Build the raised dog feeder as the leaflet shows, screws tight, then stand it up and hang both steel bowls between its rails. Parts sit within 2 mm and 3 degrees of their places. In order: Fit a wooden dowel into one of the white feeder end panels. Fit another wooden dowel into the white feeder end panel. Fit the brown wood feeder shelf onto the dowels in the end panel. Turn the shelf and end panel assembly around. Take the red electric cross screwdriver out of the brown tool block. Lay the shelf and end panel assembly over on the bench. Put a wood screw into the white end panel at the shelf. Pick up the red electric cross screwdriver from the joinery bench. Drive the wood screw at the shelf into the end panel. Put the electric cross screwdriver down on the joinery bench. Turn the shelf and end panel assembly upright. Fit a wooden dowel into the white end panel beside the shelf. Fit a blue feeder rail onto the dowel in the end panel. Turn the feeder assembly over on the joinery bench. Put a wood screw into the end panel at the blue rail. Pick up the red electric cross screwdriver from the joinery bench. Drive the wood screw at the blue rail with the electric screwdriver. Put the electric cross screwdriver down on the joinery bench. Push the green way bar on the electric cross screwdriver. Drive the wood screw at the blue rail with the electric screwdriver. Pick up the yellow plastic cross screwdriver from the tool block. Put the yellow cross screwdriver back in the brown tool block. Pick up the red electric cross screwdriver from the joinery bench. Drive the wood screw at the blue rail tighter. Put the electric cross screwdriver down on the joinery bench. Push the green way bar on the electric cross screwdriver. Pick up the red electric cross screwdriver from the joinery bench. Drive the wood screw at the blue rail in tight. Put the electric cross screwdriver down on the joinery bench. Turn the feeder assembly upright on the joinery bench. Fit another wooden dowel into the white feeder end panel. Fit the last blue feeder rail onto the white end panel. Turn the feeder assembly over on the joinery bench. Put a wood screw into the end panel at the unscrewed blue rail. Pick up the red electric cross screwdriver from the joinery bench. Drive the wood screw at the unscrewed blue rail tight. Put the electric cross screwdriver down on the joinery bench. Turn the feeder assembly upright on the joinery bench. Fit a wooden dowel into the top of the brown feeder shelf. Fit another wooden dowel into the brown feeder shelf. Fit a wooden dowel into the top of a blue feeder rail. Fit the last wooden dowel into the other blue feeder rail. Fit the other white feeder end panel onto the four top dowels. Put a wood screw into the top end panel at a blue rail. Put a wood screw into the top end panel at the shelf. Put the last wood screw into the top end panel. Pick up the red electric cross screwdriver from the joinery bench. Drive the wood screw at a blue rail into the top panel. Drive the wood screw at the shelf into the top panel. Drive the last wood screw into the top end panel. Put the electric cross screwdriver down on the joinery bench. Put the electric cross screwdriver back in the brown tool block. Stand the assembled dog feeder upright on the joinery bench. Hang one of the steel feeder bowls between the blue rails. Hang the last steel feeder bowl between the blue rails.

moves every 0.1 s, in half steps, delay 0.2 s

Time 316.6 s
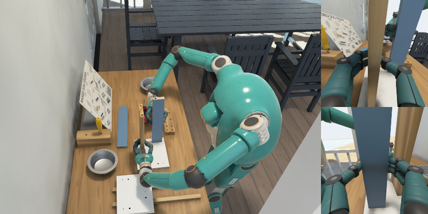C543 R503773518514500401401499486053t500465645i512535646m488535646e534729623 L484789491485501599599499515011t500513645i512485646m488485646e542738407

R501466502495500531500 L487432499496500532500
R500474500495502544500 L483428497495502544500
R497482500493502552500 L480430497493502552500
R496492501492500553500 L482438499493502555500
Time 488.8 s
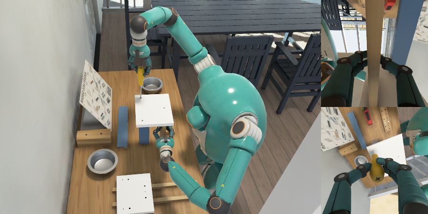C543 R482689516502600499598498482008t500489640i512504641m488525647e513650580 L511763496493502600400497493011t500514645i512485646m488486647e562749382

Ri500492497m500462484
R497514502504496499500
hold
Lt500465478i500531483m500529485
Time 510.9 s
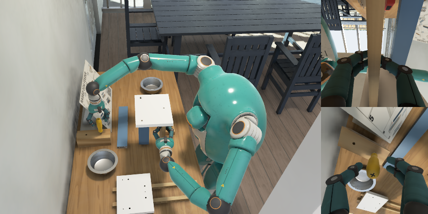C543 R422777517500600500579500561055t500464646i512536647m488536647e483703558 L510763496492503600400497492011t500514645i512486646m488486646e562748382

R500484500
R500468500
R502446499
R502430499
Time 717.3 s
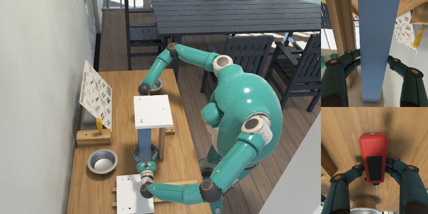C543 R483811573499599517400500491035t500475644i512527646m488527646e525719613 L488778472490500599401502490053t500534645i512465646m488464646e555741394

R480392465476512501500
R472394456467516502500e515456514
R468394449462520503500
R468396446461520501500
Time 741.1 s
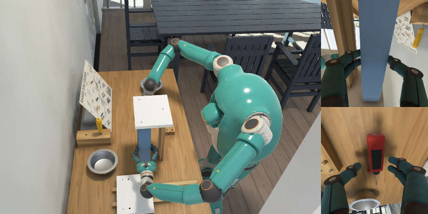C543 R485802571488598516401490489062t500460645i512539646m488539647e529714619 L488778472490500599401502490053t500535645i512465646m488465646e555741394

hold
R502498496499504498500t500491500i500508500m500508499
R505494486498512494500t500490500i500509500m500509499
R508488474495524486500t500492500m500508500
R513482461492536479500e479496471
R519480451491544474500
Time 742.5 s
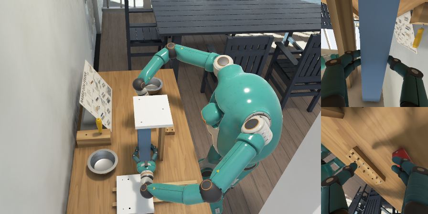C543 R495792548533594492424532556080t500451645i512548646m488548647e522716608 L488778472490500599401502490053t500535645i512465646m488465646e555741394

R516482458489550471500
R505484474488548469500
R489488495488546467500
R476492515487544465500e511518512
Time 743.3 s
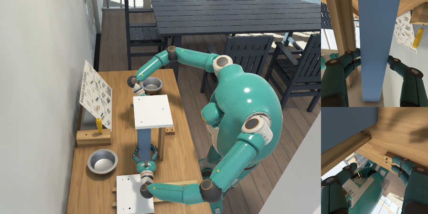C543 R496785538552568447498562578080t500451645i512548646m488548647e525723611 L488778472490500599401502490053t500535645i512465646m488465646e555741394

R469498528488542464500
R469498528488542464500
R470496527487542462500
R473496520489540461500
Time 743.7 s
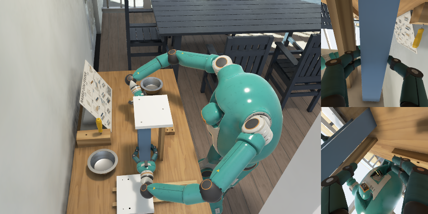C543 R489784544548547426539564566080t500451645i512548646m488548647e527730613 L488778472490500599401502490053t500535645i512465646m488465646e555741394

R476494508488538459500
R484490485488534457500
R493488460488530454500
R499484444489526451500
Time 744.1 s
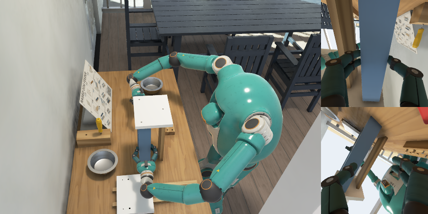C543 R483782547534528410574552544080t500451645i512548646m488548647e530736615 L488778472490500599401502490053t500535645i512465646m488465646e555741394

R501482440488524449500e506508505
R500482443488522454500
R501486450492518462500
R503490463493514470500
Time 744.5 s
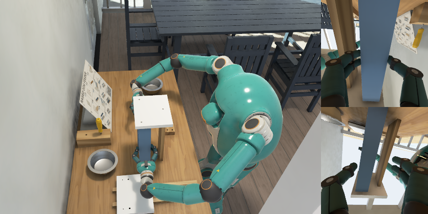C543 R482778537522510403594523523080t500451645i512548646m488548647e532739616 L488778472490500599401502490053t500535645i512465646m488465646e555741394

R501494477496508481500
R501496487497506490500
R500498493
hold
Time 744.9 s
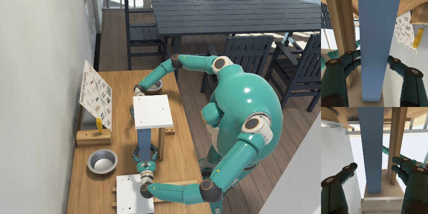C543 R482776529513501401599501513080t500451645i512548646m488548647e534741617 L488778472490500599401502490053t500535645i512465646m488465646e555741394

R498500501500500500500
hold
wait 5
R502496499
hold
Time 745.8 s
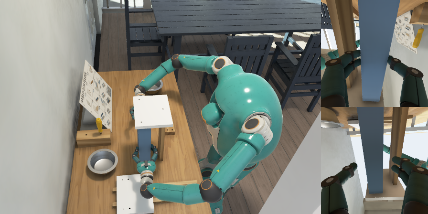C543 R482776528511500401599500511080t500451645i512548646m488548647e534741617 L488778472490500599401502490053t500535645i512465646m488465646e555741394

hold
hold
R500498493
R500494483
R500492466497498500500
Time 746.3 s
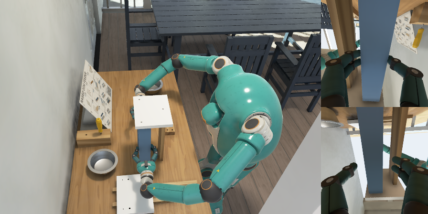C543 R482775528511500401599500511080t500451645i512548646m488548647e534740617 L488778472490500599401502490053t500535645i512465646m488465646e555741394

R501492454
R502496452
R504498458
R503500470
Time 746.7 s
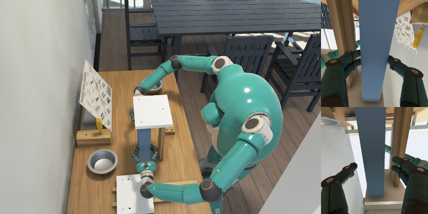C543 R482774521512499401599500512080t500451645i512548646m488548647e532741615 L488778472490500599401502490053t500535645i512465646m488465646e555741394

R503500483
hold
hold
hold
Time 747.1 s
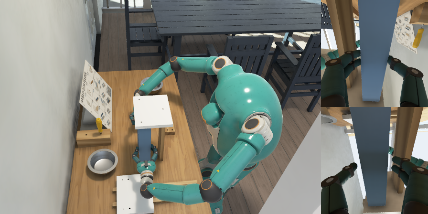C543 R483773515512499401599500512080t500451645i512548646m488548647e531742612 L488778472490500599401502490053t500535645i512465646m488465646e555741394

Rt500506500i500494500m500495500
hold
Rm500495500
Rt500503500i500495500m500495500
Rt500504500i500495500m500495500
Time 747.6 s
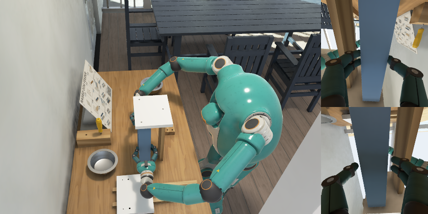C543 R483773514512499401599500512073t500455645i512544646m488545647e531742612 L488778472490500599401502490053t500535645i512465646m488465646e555741394

Rt500504500i500495500m500495500
Rt500505500i500495500m500495500
Rt500505500i500495500m500495500
Rt500505500i500495500m500495500
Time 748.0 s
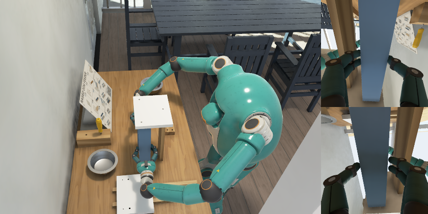C543 R483773514512499401599500512063t500459645i512539646m488540647e531742612 L488778472490500599401502490053t500535645i512465646m488465646e555741394

Rt500499500i500499500m500495500
Rt500507499i500495500m500495499
Rt500523495i500483497m500484497
Rt500538487i500472493m500473493
Rt500541483i500469490m500469490
Rt500542483i500467490m500467490
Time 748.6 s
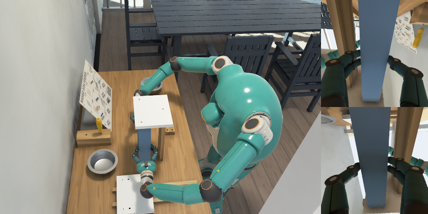C543 R483773514512499401599500512054t500463645i512534646m488535647e531742612 L488778472490500599401502490053t500535645i512465646m488465646e555741394

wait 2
R500492500 L502494499
R500484500 L502484499500500497500t500459483m500532491
R500474500500500493500 L502474499503500490500
R498466501501500482500 L503466500504500482500
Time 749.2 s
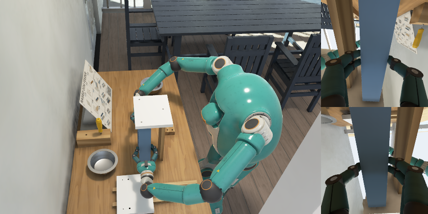C543 R483773514512499401599500512053t500464645i512534646m488535646e531742613 L488778472490500599401502490053t500535645i512465646m488464646e555741394

R498474501504500465500 L506474501506500464500
R497482500506500451500e491472502 L508482501508500450500
R497484500507502442500e490470500 L508484501507500442500
R500484500509502441500e494472502 L511484502509500441500
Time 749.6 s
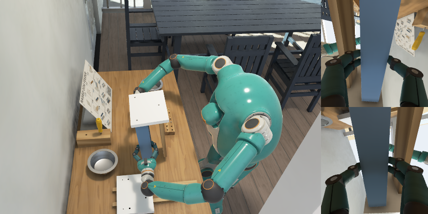C543 R483768514513499401598482512053t500464645i512534646m488535646e530738614 L489773472489499599403521490053t500535645i512465646m488464646e556737392

R506494501509500441500e496480501 L517488503511502440500
R510508503508500440500 L521502505508502440500
R510514503507502442500 L518504504509502441500
R508508501509502444500 L517500503509502441500e499482496
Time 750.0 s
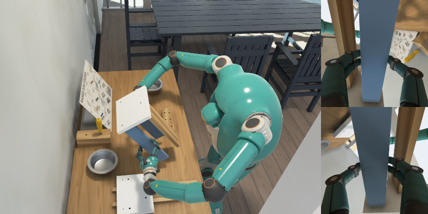C543 R483766514513500401580441510053t500464645i512535646m488534646e529733614 L491771472489498599421561492053t500535645i512465646m488465646e556733390

R512510503509502441500 L521500502509502441500e499482496
R515510504507502442500 L522498503507502442500e502482493
R518508504509502444500 L524496502509502444500e505484494
R520506503509502444500 L525496504510502443500e505484494
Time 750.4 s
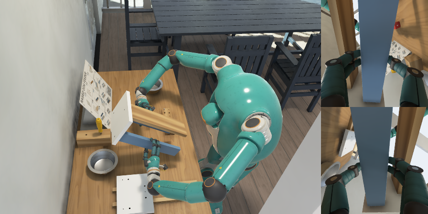C543 R485768515513500401547412506053t500464645i512534646m488534647e528731614 L495772473487497599455589497053t500535645i512465646m488465646e557730389

R520502503510502446500 L522492503509502444500e502482493
R521502505510502446500 L521488502509502444500e502480493
R522498503510502446500 L522484503510502446500e504478492
R525494504510500446500 L525482504510502446500e505476494
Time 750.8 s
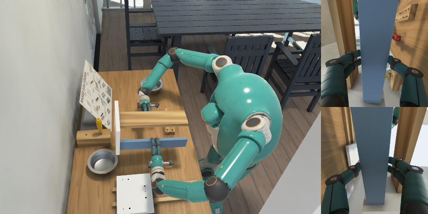C543 R489770515512501401505400500053t500464645i512534646m488534647e528728615 L499771473486497599497600502053t500535645i512465646m488465646e558726387

R525496504510500446500 L523482501509502444500
R522492503508502447500e501472504 L518480501510502446500
R522492503508502447500e501472504 L516480501510502446500
R525486504508500447500e502470506 L517476500510502446500
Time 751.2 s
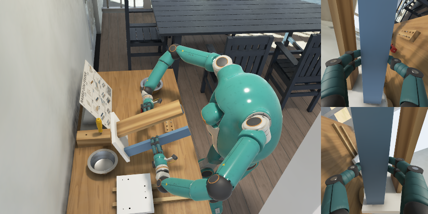C543 R494769516512502401462408494053t500464645i512535646m488534647e529723617 L504768474486497599540591508053t500535645i512465646m488465646e559720385

R525482504508500447500 L516474501508502447500
R525486504509500448500 L516478501508502447500
R521490502509500448500 L510482500510502446500
R518494501508500447500 L509488498510502446500
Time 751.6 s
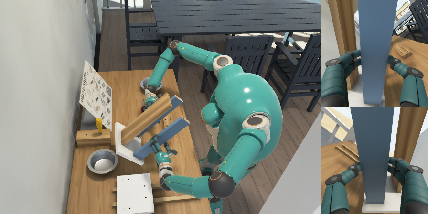C543 R499766516512502401427433490053t500464645i512535646m488534647e529717618 L508764475486498599575565512053t500535645i512465646m488465646e560715384

R518498501508502447500 L506494498508500447500
R518504501508502447500 L506502498509500448500e490488507
R517512503508500450500 L504512499508502450500
R511522502506500458500 L500522500507502455500
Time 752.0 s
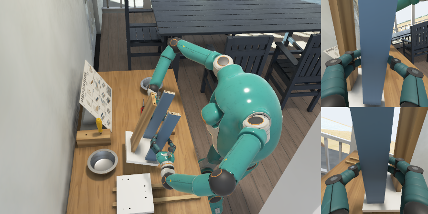C543 R503766517511503401405470489053t500464645i512535646m488534647e530713619 L509762474486498599595527515053t500535645i512465646m488465646e560711384

R506526501504500472500e489506485 L499526498506500471500
R506528501502498486500 L499530498502500486500
R503526500 L500526500502500496500
R501522502 L500522500
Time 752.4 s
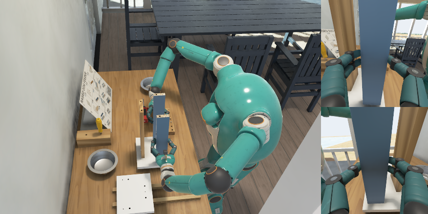C543 R505771517511504401401500489053t500464645i512535646m488534647e528713617 L510767474486498599599498514053t500535645i512465646m488465646e556711387

R503514500 L500514500
R503508500 L500506500
L502502499
hold
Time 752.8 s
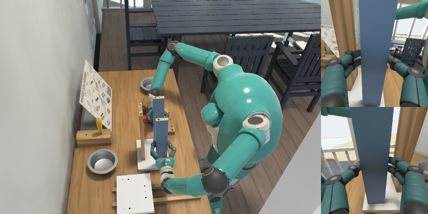C543 R505775517512504401401501488053t500464645i512535646m488534647e527717615 L509772474487497599599496513053t500535645i512465646m488465646e555715388

hold
hold
R501502502t500522494i500482496m500483496 Lt500478494i500517497m500516497
Rt500500499i500499500m500499500 Lt500499500i500501500m500501500
Rt500499500i500501500m500501500 Lt500502500i500499500m500499500
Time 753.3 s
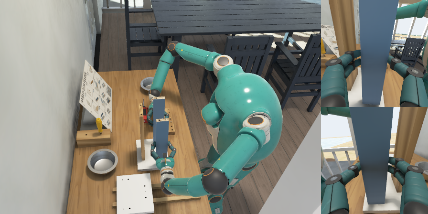C543 R505776517512504401401500488053t500464645i512535646m488535647e527717615 L510772474487497599599497513054t500535645i512465646m488465646e555715388

Rt500498500i500502500m500502500 Lt500502500i500498500m500498500
Rt500497500i500503500m500503500 Lt500502500i500496500m500496500
Rt500493500i500508500m500508500 Lt500507500i500492500m500492500
Rt500489500i500511500m500511500 Lt500512500i500489500m500490500
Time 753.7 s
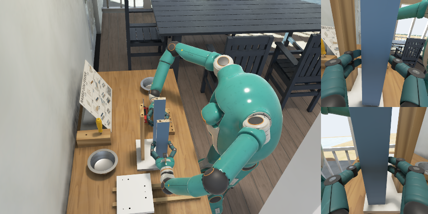C543 R505776517512504401401500488059t500461645i512537646m488537647e527717615 L509772474486497599599497514059t500539645i512463647m488463646e555715388

Rt500492501i500509500m500509500 Lt500509500
Li500495500
L500500500t500501500
hold
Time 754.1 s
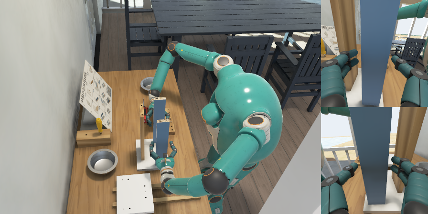C543 R505776517512504401401500488080t500451646i512548646m488548647e527717615 L509772474486497599599497514080t500549645i512452647m488453646e555715388

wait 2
R500498503 L500500497
R499498516 L502500486
R496498532 L505500469
R496498538 L506500461
R496498535 L506500464
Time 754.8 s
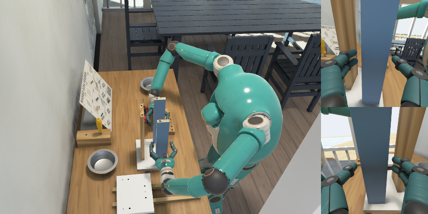C543 R505776518512504401401500488080t500451646i512548646m488548647e527717616 L510772473486497599599497514080t500549645i512452647m488453646e555715388

R496498525 L501500474
hold
hold
hold
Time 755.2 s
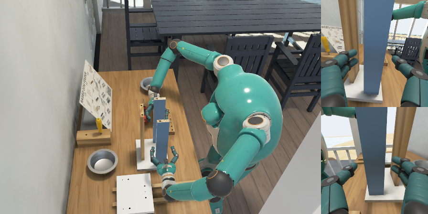C543 R504775525512504401401500488080t500451646i512548646m488548647e530715619 L511772466486497599599497514080t500549645i512452647m488453646e558715386

R512486509498496504500t500509500i500491500m500492500
R524472522494492512500t500512500i500488500m500489500
R541452539489488523500t500511500i500488500m500489500 L502498499
R555434551484482532500t500511500i500488500m500488500
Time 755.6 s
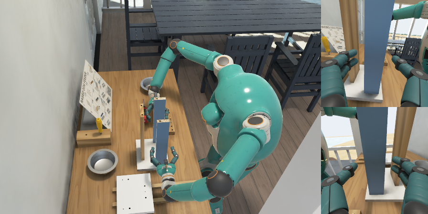C543 R505774526513504401401499487077t500453646i512546646m488547647e530715620 L511772466486497599599497514080t500549645i512452647m488453646e558715386

R558424562484478536500t500511500i500488500m500488500
R554422567487474537500t500512500i500488500m500488500e550446538
R538422576498472538500t500513500i500488500m500487500e554438533
R520422585511472542500t500513500i500488500m500487500
